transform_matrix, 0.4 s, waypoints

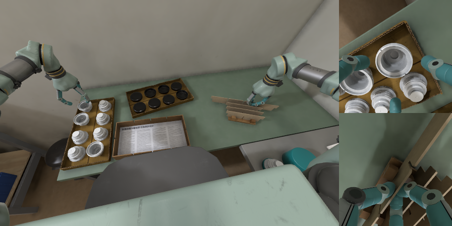R 454 -549 55, 0 0 -100, -92 40 0, 0, tips 0 -8 145, 4 4 145, -5 4 145. L 619 363 103, 0 0 -100, 100 0 0, 78, tips 0 47 147, 41 -24 147, -41 -24 147. Base. Camera 98 -15 591, 57 -11 -81, -19 -98 0
right matrix: -0.397 -0.918 -0.001 0.454 -0.918 0.397 0.004 -0.549 -0.004 0.002 -1.000 0.055; gripper: 0.000; thumb: 0.000 -0.008 0.145; index: 0.004 0.004 0.145; middle: -0.005 0.004 0.145
left matrix: -0.001 1.000 -0.001 0.619 1.000 0.001 0.001 0.363 0.001 -0.001 -1.000 0.103; gripper: 0.078; thumb: 0.000 0.047 0.147; index: 0.041 -0.024 0.147; middle: -0.041 -0.024 0.147
base: 0.000 0.000 0.000

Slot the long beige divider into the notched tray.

right matrix: -0.373 -0.928 0.000 0.449 -0.928 0.373 0.005 -0.513 -0.005 0.002 -1.000 0.125; gripper: 0.049; thumb: 0.000 0.025 0.120; index: -0.032 -0.018 0.103; middle: 0.031 -0.018 0.104
left matrix: -0.002 1.000 0.000 0.619 1.000 0.002 0.001 0.363 0.001 0.000 -1.000 0.103; gripper: 0.079
